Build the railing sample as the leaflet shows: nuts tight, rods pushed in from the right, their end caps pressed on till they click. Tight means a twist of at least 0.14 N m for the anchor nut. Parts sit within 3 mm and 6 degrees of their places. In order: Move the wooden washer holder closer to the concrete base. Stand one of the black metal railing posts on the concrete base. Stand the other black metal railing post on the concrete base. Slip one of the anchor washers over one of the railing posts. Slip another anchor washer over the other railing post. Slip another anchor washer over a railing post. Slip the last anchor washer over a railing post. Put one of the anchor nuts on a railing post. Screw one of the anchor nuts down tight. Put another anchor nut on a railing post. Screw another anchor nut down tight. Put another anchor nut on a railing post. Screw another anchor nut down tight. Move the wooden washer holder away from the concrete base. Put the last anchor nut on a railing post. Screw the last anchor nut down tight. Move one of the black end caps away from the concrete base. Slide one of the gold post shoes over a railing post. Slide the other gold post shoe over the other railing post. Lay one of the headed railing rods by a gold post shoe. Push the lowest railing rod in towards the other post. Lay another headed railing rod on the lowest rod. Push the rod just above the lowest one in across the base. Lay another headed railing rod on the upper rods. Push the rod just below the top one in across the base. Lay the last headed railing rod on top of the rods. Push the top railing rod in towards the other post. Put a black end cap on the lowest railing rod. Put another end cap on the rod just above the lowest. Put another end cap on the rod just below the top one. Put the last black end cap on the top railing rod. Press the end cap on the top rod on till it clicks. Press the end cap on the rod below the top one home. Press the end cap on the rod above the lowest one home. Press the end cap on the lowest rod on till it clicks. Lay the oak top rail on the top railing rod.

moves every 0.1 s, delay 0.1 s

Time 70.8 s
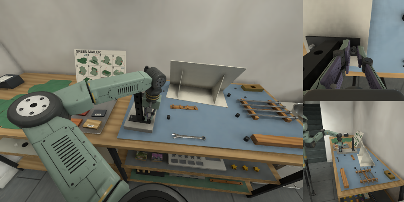C542 R499619354488599502598512483014e434554298

R500504500
hold
hold
hold
R500499500500500500506
hold
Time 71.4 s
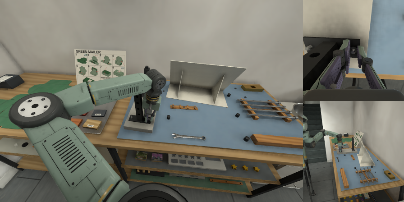C542 R499621353488599502598512483014e434555298

hold
hold
hold
hold
R501493500
R503486501500500500504
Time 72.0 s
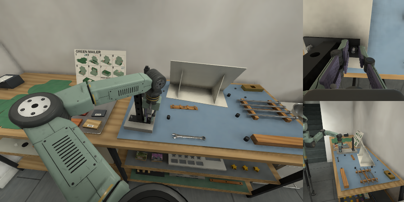C542 R499621353488599502598512483020e434555298

R511482504
R521481508500500499500
R533484515499499498500
R542489519499498498500
R546492521500498498500
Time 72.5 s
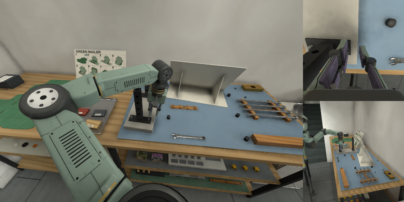C542 R508612357490599502598510483024e441551304

R547494521
R545495520500499498500
R546496521500498497500
R547498522
R546500521501499498500
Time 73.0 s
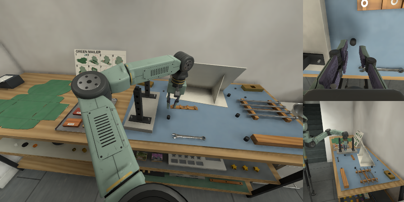C542 R534608369493600500599507486024e462551320

R546502521501498497500
R546505521501498497500
R545509521501499497500
R543511520501499497500
R536512518
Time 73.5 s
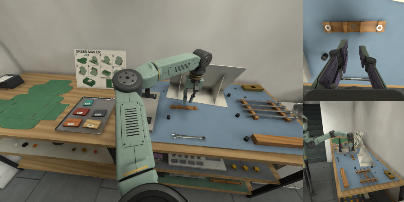C542 R559610380497600500599503489024e486555330

R531512515500499499500
R522510511500499498500
R514508507
R507505504
R503502502
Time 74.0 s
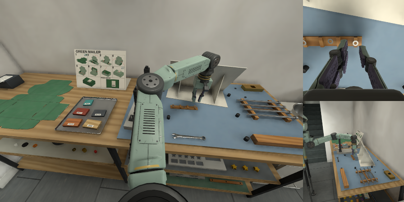C542 R574615387500600499600500490024e502560333

R501501501
hold
hold
hold
R500504499
R500510498
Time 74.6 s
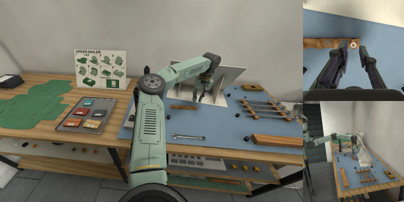C542 R575616387500600500600500491024e503560334

R500517497
R499521497
R499519496
R500516497
R500510498
